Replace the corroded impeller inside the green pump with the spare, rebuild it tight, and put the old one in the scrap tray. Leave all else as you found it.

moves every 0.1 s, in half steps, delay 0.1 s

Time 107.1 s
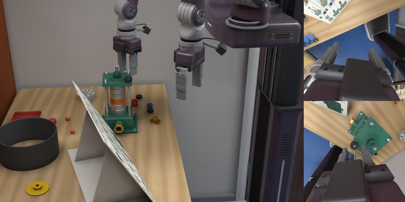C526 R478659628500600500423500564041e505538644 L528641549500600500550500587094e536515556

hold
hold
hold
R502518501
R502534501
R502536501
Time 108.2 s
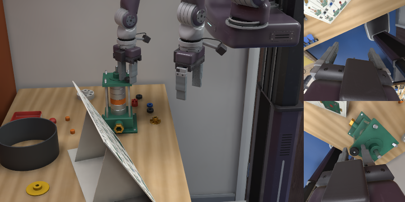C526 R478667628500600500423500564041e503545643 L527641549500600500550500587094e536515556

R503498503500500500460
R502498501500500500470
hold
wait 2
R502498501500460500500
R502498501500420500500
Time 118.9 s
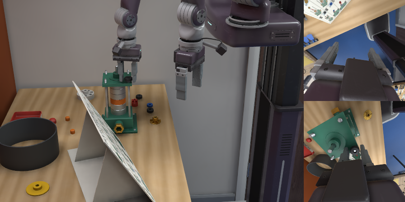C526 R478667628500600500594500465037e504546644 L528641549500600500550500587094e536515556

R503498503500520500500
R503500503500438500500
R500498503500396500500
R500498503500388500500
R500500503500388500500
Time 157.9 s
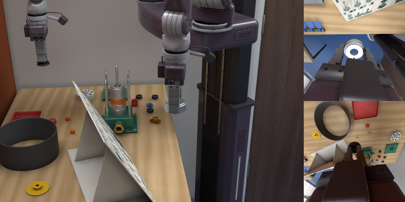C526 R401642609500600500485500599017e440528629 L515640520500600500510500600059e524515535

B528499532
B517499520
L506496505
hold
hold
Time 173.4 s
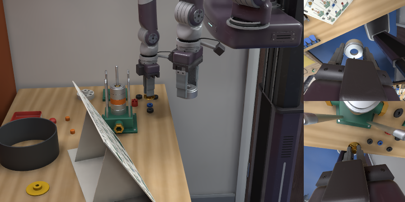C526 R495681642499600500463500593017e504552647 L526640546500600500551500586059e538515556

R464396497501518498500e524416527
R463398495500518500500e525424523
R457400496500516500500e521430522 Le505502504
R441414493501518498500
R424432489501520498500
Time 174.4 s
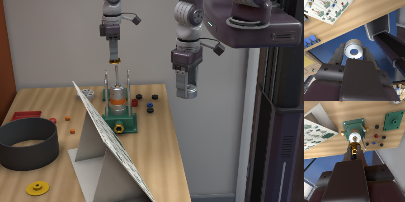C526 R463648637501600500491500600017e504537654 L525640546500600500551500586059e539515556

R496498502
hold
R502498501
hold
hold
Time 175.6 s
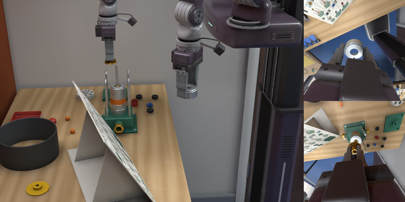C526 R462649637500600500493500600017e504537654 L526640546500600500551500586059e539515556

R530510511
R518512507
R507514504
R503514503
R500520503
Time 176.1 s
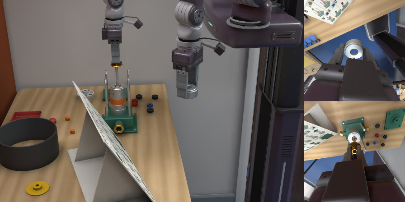C526 R467653638500600500493500600017e504538653 L526640546500600500551500586059e539515556

R500530503
R503536503
R502540501
R500544503
R502544504
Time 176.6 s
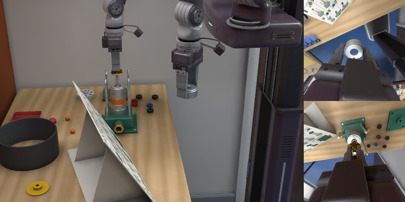C526 R467662638501600500493500600017e501546652 L526640546500600500551500586059e539515557

R500540503
R500534503
R500526503
R500518503
hold
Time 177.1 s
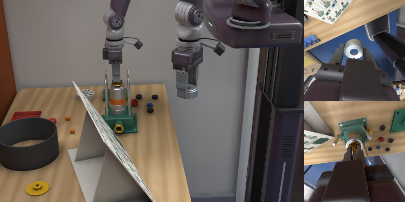C526 R467672638500600500493500600017e499554651 L526640546500600500551500586059e539515557

hold
hold
R500498503
hold
hold
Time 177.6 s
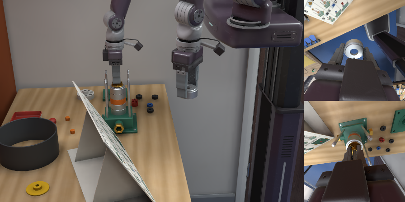C526 R467672638500600500493500600017e499554651 L526640546500600500551500586059e538515556

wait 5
R502498501500500500512 L501496506
L488498521500496500500
R502496504 L473502543500492500500
R502478504500498500500 L457504563500488500500
R505458507500496500500 L445504579500486500500
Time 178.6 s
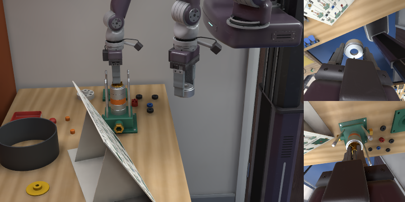C526 R467672638501600500492500600019e499552651 L522641552501600500547500588059e534516562

R517448524500490500500 L441504588502486501500
R529450544500484500540 L440506593502484501500
R542458565500482500540 L438506592502484501500
R551468583500482500535 L438506592502484501500
R554474588500480500500 L438504589503484503500
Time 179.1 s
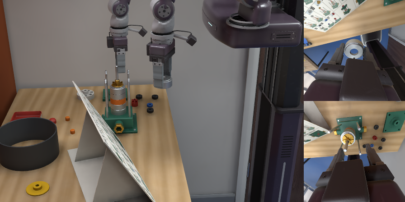C526 R474660648500600499480501598083e504538660 L505643574501600499535501594059e523519579

R556476590501480498500 L438504589503484503500
R559474589503480500500 L437506590502482501500
R559474589503480500500 L437506590502482501500
R559474589501480498500 L438506589502484501500
R559476589501482498500 L439506587502484501500
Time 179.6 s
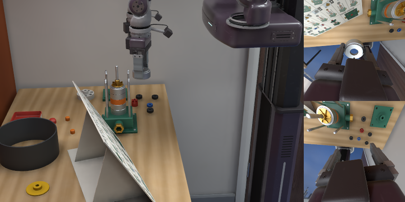C526 R488653671499600499463500593093e510527675 L488645597501600499520501598059e516526595

R558474591501482498500 L436506587502484501500
R559474589503480497500 L436506587502484501500
R557474588504480498500 L439506587502484501500
R558476586503480500500 L439504584503484503500
R555476584501482498500 L440504583503484503500
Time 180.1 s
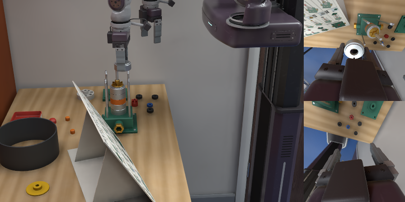C526 R502646694500600500447500585093e519520693 L472648621501600499505501600059e510536608

R552476579501484498500 L442504577502484501500
R543480561501486498500 L458504558502488501500
R530486540501490498500 L472502537502494501500
R518492520 L486500517502496501500
L496498505
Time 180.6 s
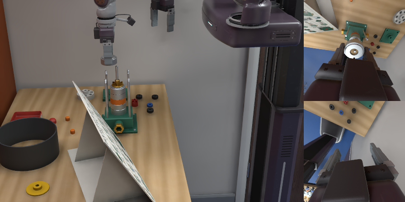C526 R512642710500600499436501577093e527516702 L460649637501600499495501600059e507546615

L500496500
hold
hold
hold
hold
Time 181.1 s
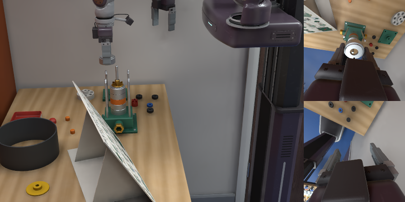C526 R513642711500600500436501577093e527516702 L459649637501600500494500600059e507546615

hold
R502498494 L505498494
L504498493
hold
hold
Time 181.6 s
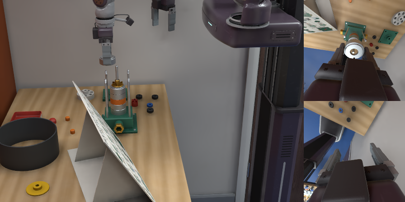C526 R513642710500600500436501577093e527516702 L459650636501600500494500600059e507546615

hold
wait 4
L506496499
L522502502
L537510502
L540516502
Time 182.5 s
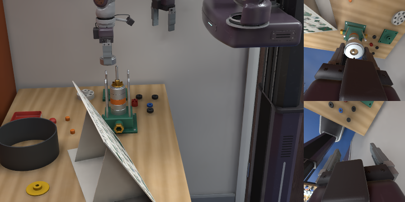C526 R513642710500600500436501577093e527516702 L462650637501600500494500600059e508545616

L536524501
L522536502
L510548500
L501550498
L503550497
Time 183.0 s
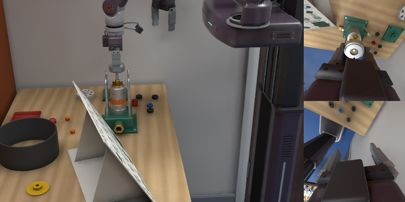C526 R513642710500600500436501577093e527516702 L468660638501600500494500600059e507551618

L503546497
L504540498
L504528498
L501518498
L501514498
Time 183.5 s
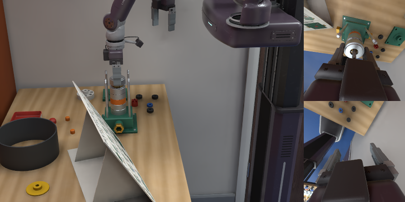C526 R513642710500600500436501577093e527516702 L468671637501600500494500600059e505560619

L503512497
hold
L504500498
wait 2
L501496498
hold
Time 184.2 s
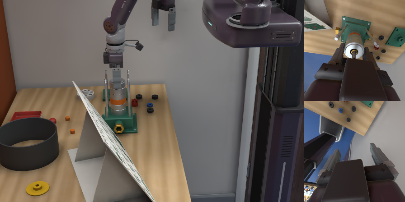C526 R513642710500600500436501577093e527516702 L468673637501600500494500600059e505561619

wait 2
R488516496502506501460 L501498498500500500511
R469536493502512501500 L501494498
R451556491500518500500 L503476497
R438570491500520500500 L504456495502502501500
R434578490499524502500 L510434488502506501500
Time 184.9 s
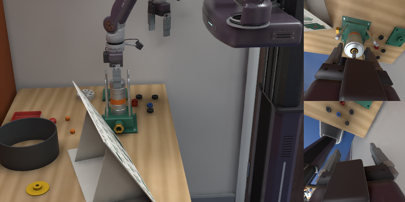C526 R505651709501600500444501583093e516527703 L468670637501600500494500600070e506557618

R432578488500524503500 L520424472500512500500
R432576488500524503500 L536436447498516499500
R432576488500526503500 L549458424498516499524
R433578487500526503500 L556472412498516499500
R430578487502524504500 L559478409498516499500
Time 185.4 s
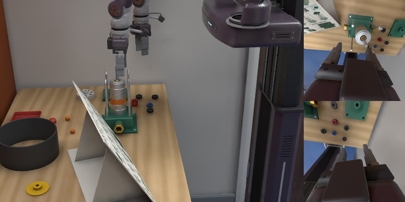C526 R487673707502600499464501593053e501549701 L475656625500600500506500600094e511538609

R429578489500524503500 L560482407498516499500
R431578490500524503500 L560482407498514499500
R438578491500524503500 L563482407498514499500
R449574492500524503500 L562482408498516499500
R468560495500518503500 L562482406498516499500
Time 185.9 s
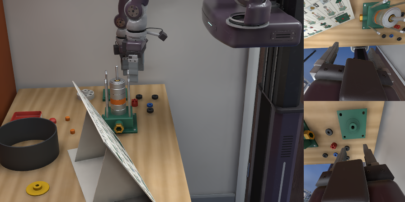C526 R469694705501600500485501599053e493574698 L491651601500600500520500598094e516528595

R487542497500512503500 L562482406498516499500
R497522497 L562480408498514499500
R498508499500504503500 L562480408498514499500
R500500500 L560482407498516499500
L560482407498516499500
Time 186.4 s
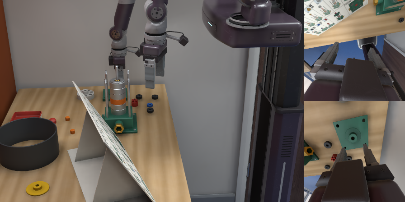C526 R466703705501600500494500600053e493581698 L506646577499600501534500594094e524521577

L560482407498514499500
L560482407498514499500
L561484410498514499500
L557484417498514499500
L543486435498512499500
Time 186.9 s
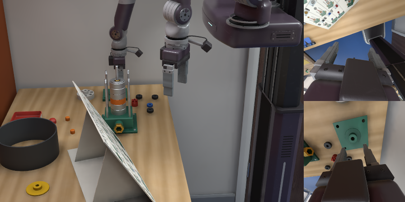C526 R466703705500600500494500600053e493581698 L521642554499600501547499588094e536516560

L532490454497508497500
L517496475
hold
hold
L503498500
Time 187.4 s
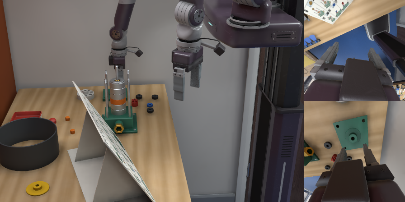C526 R466703705500600500494500600053e493581698 L526640546500600500551500586094e539515556

R503498500
hold
hold
R502498501
hold
hold
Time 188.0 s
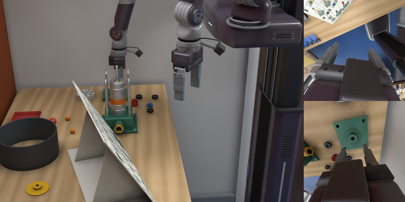C526 R466703705500600500494500600053e493581698 L526640546501600500551500586094e539515556

hold
R483508499500500500495
R466518498
R467532496 L502500501
R480542499
R493538499
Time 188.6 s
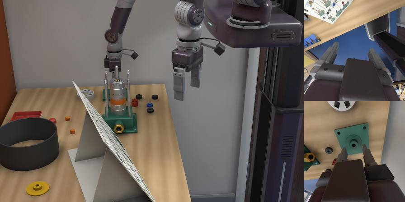C526 R460708704501600500494500600048e493592696 L526640546501600500551500586094e539516556

R500526500
R502514501
hold
R500500500 L503498500
R501500498502500501460
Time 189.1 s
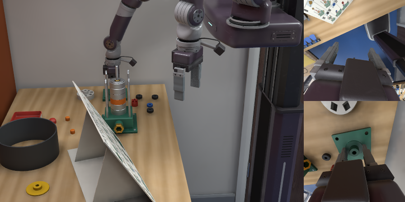C526 R459713704501600500494500600048e494596696 L526640546501600500551500586094e539515556

R503498500500500500460
R503498500500500500460
hold
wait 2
R502476501
R503454500
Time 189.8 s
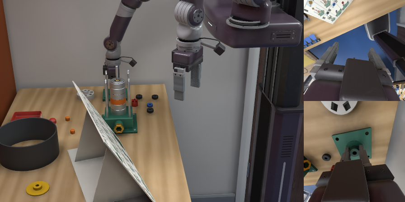C526 R459713704501600500494500600030e494595696 L526640546501600500551500586094e539515556

R498426496
R501406486
R503398468
R507402454
R509404445
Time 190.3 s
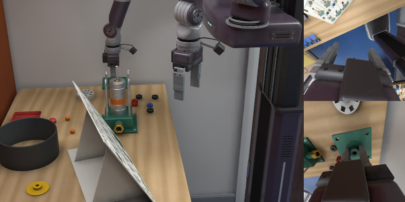C526 R460694700500600500494500600030e492572692 L526640546501600500551500586094e539515556

R506404445
R506404445
R507406444
R507404444
R508406442
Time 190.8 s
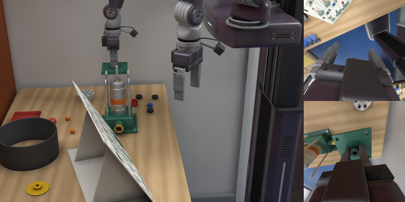C526 R462671685500600500494500600030e495549682 L526640546501600500551500586094e539515556

R509410438
R510416431
R509428419
R511442411
R513460405
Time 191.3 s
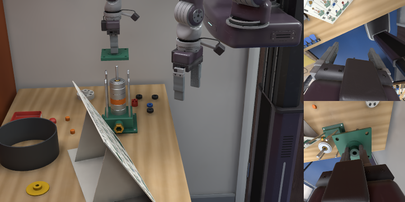C526 R464652667500600501494499600030e502534670 L526640546501600500551500586094e539515556

R514472398499498502500
R514484400
R512488409
R509490432
R507490454
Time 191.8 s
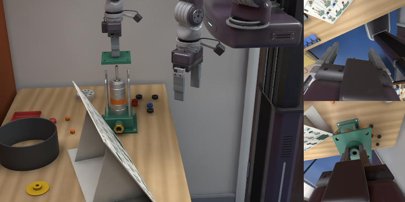C526 R467648643500600501493499600030e506534656 L526640545501600500551500586094e539515556

R503490477
R502490491
R501490498
hold
hold
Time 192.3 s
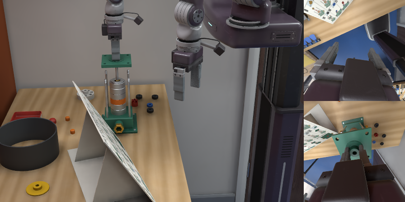C526 R467648638500600500493500600030e506534654 L526640546501600500551500586094e539515556

hold
hold
R502492504
hold
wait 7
R503500503
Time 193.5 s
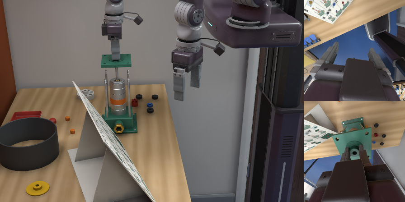C526 R467648638500600500493500600030e506534654 L526640546501600500551500586094e539515556

R503508503500502500500
R503510503
R502506501
R502508501
R502512501 L503498503
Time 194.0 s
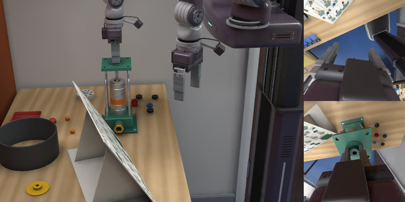C526 R467652638500600500494500600030e505537653 L526640546501600500551500586094e539515556

R503520503
R503522503
R503520503
R502512501
R503510503
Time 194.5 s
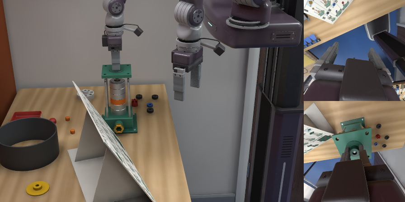C526 R467659638500600500494500600030e503543653 L526640546501600500551500586094e539515556

R503510503
R503516503
R502520501
R502518501
R503510503
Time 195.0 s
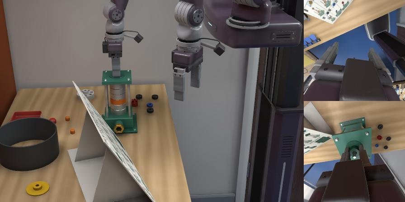C526 R467666638500600500494500600030e501548652 L526640546501600500551500586094e539515556

R503500503
hold
hold
hold
R503500503500500500515
hold
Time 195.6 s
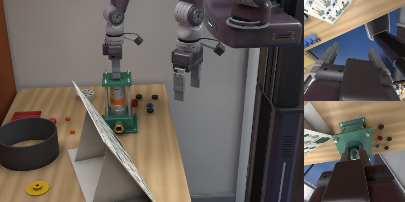C526 R467667638500600500494500600032e501549652 L526640546501600500551500586094e539515556

hold
R503500503
R502488501
R502466501
R504446508499492502500
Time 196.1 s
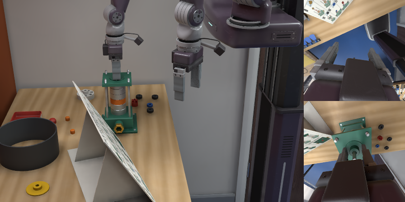C526 R467665638500600500494500600045e501547652 L526640546501600500551500586094e539515556

R503434518499480502500
R501442537500472500503
R499462558501468498500
R498486578501466498500
R497510586500466500500
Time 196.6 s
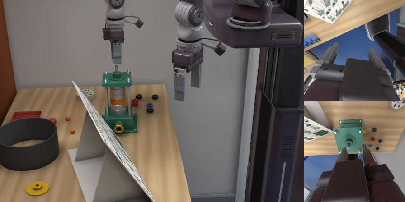C526 R467652647500600500473500596048e504536660 L526640546501600500551500586094e539515556

R497534580500464500500
R500558570501464498500
R500578557503464500500
R499588546502464501500
R499594543500464503500
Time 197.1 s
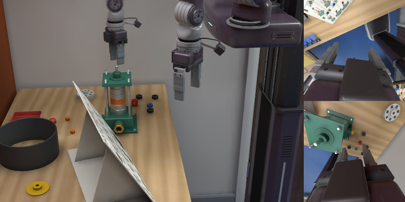C526 R466666665501600500443501582048e497548670 L526640546501600500551500586094e539515556

R500596544500464503500
R500596544502466501500
R501594542502466501500
R500592538500466503500
R499588533500466503500
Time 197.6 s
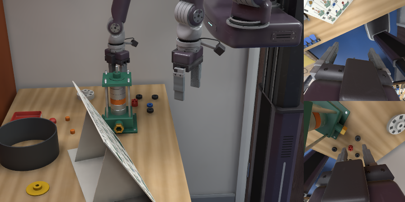C526 R466691676501600500420501560048e492571677 L526640546500600500551500586094e539515556

R501576524500472503500
R503554513500480503500
R502532504500488503500
R502514501502494501500
R502504501
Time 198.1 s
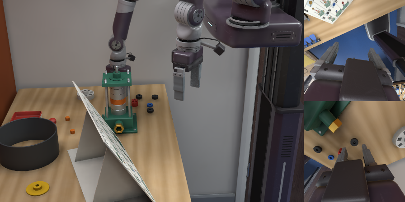C526 R466707680500600500410501543048e492584680 L526640546501600500551500586094e539515556

hold
hold
hold
R498512493499500502494
R494524488
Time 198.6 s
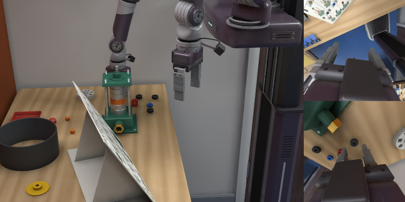C526 R466708679500600500410500543041e492586679 L526640546501600500551500586094e539515556

R495532491
R498534496
R500528500
R502520501
R502508501
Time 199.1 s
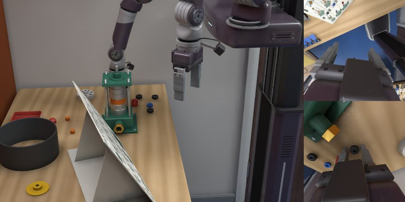C526 R465716678500600500410500543042e494595678 L526640546501600500551500586094e539515556

hold
hold
R502500501
R502500501500500500460
R502498501500500500460
R503498500500500500467
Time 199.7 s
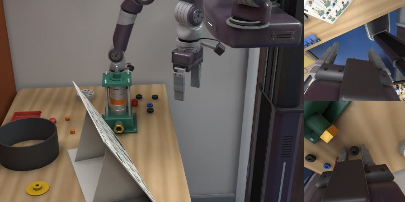C526 R465717678500600500410500543028e494595678 L526640546501600500551500586094e539515556

hold
hold
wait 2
R502476501
R502452501500498500500
R503434497500488500500
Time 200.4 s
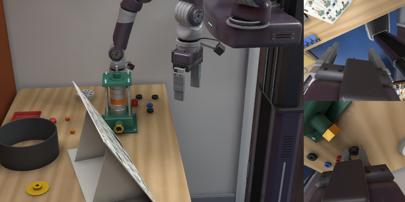C526 R465712678500600500409500542028e493590678 L526640546501600500551500586094e539515556

R506428492501476498500
R510422482501466498500
R514420473500464500500
R517418467498462499500
R518420466500462497500
